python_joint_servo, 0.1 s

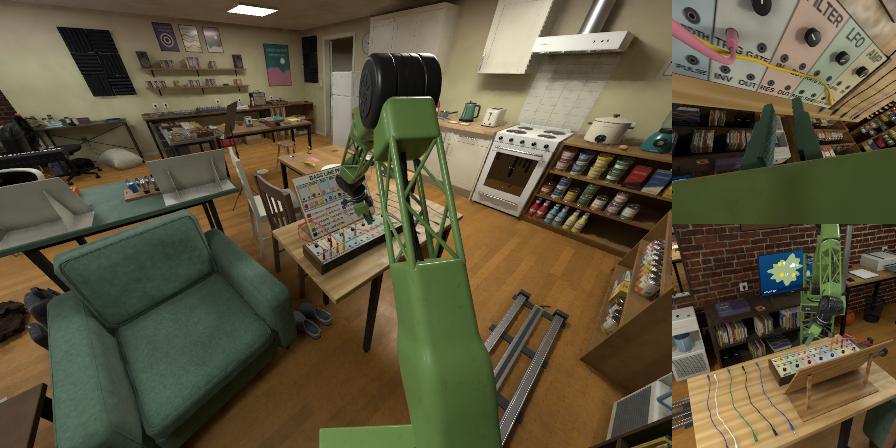R joints -8 37 101 -36 47 -43, 864 6 922, 6 -43 -90, 97 -19 16, 22. Torso joints 554. Base. Head -2 35. Camera 28 192 1493, 82 -3 -57, -3 -100 0
arm.servo_j([-0.138, 0.653, 1.763, -0.629, 0.826, -0.748])
arm.gripper.move(0.022)
torso.move(0.554)
base.move(0.000, 0.000, 0.000)
head.move(-0.033, 0.606)

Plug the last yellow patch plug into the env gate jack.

arm.servo_j([-0.155, 0.713, 1.686, -0.806, 0.970, -0.790])
head.move(-0.035, 0.606)
